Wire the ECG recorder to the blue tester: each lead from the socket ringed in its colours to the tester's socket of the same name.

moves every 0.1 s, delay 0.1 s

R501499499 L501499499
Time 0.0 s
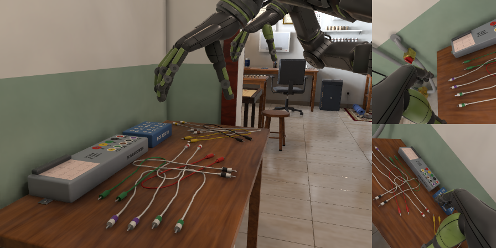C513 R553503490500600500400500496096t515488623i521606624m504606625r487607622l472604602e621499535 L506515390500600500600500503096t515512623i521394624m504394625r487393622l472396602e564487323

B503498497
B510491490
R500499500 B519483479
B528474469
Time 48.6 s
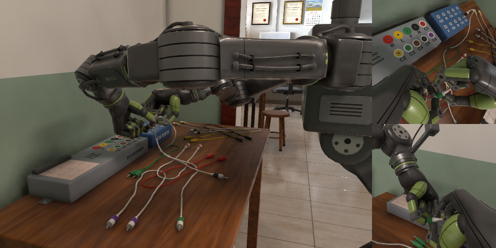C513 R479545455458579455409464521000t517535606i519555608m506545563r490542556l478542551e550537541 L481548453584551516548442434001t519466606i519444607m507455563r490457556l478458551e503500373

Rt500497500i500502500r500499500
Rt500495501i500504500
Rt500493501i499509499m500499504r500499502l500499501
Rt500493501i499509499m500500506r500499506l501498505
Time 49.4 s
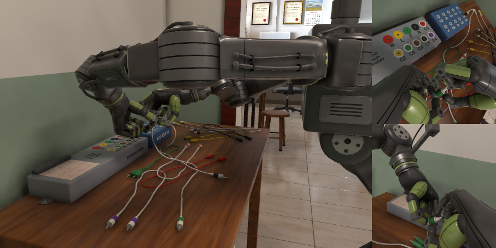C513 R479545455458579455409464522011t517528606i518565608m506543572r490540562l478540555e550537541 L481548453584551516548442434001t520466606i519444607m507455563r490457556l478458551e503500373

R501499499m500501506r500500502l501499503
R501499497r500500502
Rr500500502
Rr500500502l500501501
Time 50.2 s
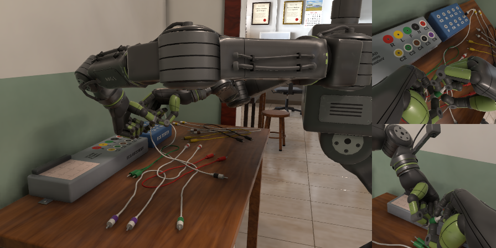C513 R479545454458579455409464522005t517532607i518562608m506544575r490540566l479539559e550537540 L481548453584551516548442434001t518465606i519444607m507455563r490457556l478458551e503500373

Rt500502500i499500500
Ri500501500
Rt500498499i500498499
Rt501506496i502490495m500500499r500500498l500500499
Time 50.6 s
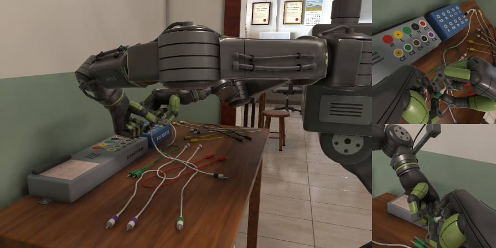C513 R479545454458579455409464522003t518535607i518561608m506544574r490540566l479539559e550537540 L482548453584551516548442434001t518465606i519444607m507455563r490457556l478458551e503500373

Rt502513492i504483491m500500497r500500497l501500497
Rt502518490i504481488m500500497
Rt502518489m500500497r500500497l501501497
Ri504482489m500500497r500500497
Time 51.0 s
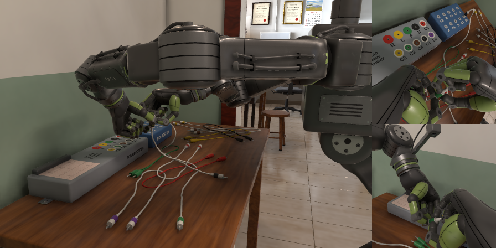C513 R479545454458579455409464522001t518535606i518558607m507543570r490540563l479539557e550537540 L481548453584551516548442434001t517465606i519444607m507455563r490457556l478458551e503500373

Rt502519488m500500497l500500498
Rm500500497r500500497l500500498
hold
R500500500t502520487i504481488m500501497r500501497l500501498
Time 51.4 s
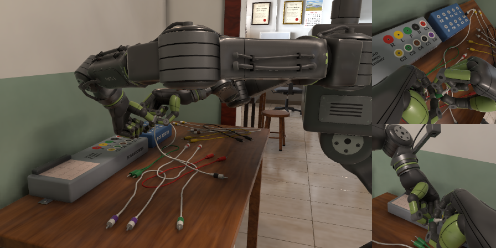C513 R479545454458579455409464521001t518535607i518557607m507543566r490540560l479540554e550537540 L481548453584551516548442434001t517465606i519444607m507455563r490457556l478458551e503500373

hold
hold
Rm500501499r500501498l500501498 L501499501
hold
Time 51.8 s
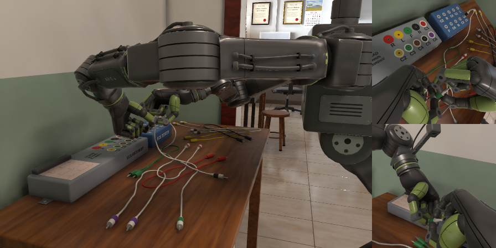C513 R479545454458579455409464521001t518535607i519557608m507544563r490541558l478541552e550537540 L481548453584551516548442434001t517465606i519444607m507455563r490457556l478458551e503500373

hold
Rr499502499 L502498501
hold
L501499501
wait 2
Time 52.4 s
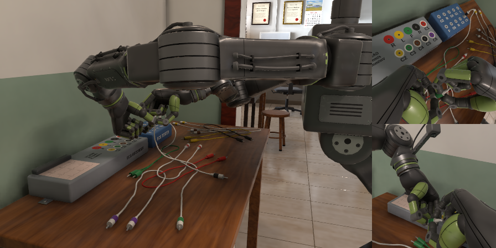C513 R479545454458579455409464522001t518535607i519557608m507545563r490543556l478542551e550537540 L481548453584551516548442434001t517465606i519444607m507455563r490457556l478458551e503501373

hold
Lt501496498i501505497
Lt500499500i500501500
Lt500502500i500498500
Lt500504501i499497500
Lt500508499i499491499m500500502r500501501l500501501
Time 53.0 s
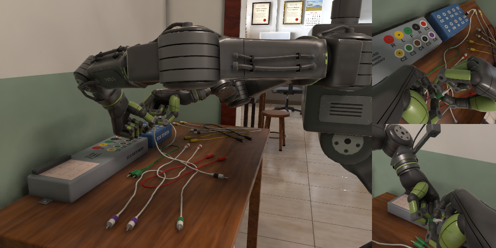C513 R479545454458579455409464521001t518535607i519557608m507545563r490543556l478542551e550537540 L481548453584551516548442434002t517466606i518442608m507455563r490457556l478458551e503501373

Rt501517488i503484490 Lt500508500i499491500m500501506r500501502l501503503
Rt500513492i502488493m500500499r500501499l500501499 Lt500504500i499494500r500502506l500501504
Rt500510494i501491495 Lt501500501m500500506r500501504l500501503
Ri500491495 Lm500500506r500501506l501501506
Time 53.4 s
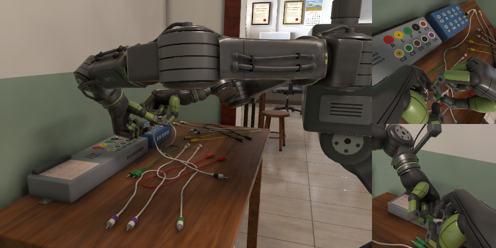C513 R479545453458579455409464521001t518535607i520557608m507545562r490543555l478542550e550537540 L481548453584551516548442434015t517474606i517433607m507456568r490458558l478460553e503501373

Rl501500501 Lt500499500r500501505l501501504
L501498500l501500504
L500497500
Rm500500501r500499501 L497495499r500500501l500500501
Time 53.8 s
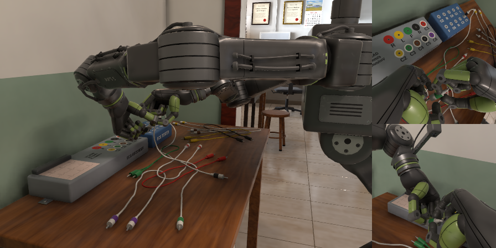C513 R479545454458579455409464521001t518535607i518557608m507545562r490544555l478542550e550537540 L481548453584551516548442434013t517473606i517433608m507456573r490460565l479461558e503501373

L492492495500500501500
R500498501501500499500 L489489489499500504500m500500501
R497497503503499498500 L492486481498499509500
R491494506507497497500 L501483472496499515500
